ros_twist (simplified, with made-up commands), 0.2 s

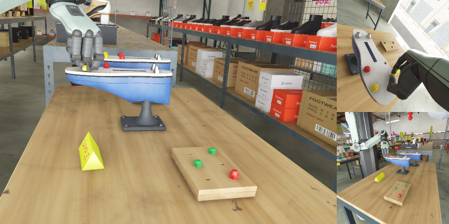R 184 342 160, 0 0 -100, 98 18 0, 3, tips 22 40 128, 25 70 131, 8 54 76, -14 51 68. Base. Camera 932 64 297, -77 56 -29, 57 82 6

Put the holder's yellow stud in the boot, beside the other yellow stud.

twist: {linear: {x: 0.003, y: 0.003, z: 0.001}, angular: {x: 0.02, y: -0.01, z: 0.07}}
gripper: {position: 0.002}
thumb: {thumb_x: -0.008, thumb_y: -0.030, thumb_z: 0.011}
index: {index_x: -0.003, index_y: 0.038, index_z: 0.016}
middle: {middle_x: 0.000, middle_y: 0.000, middle_z: 0.000}
ring: {ring_x: 0.000, ring_y: 0.000, ring_z: 0.000}
cmd_vel: {linear: {x: 0.000, y: 0.000}, angular: {z: 0.00}}
